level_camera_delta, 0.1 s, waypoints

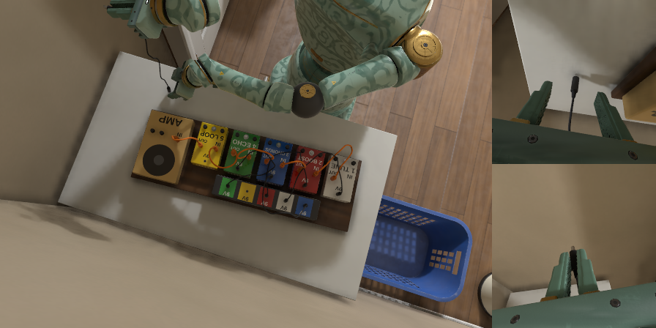R -278 692 459, -90 38 23, 25 1 97, 10. L -227 1086 446, -56 82 12, -27 -5 -96, 58. Base. Camera 1944, 0 98 17, 100 0 0

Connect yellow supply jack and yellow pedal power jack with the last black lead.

R500501501500500500490 L487516502500500500500 B500500500
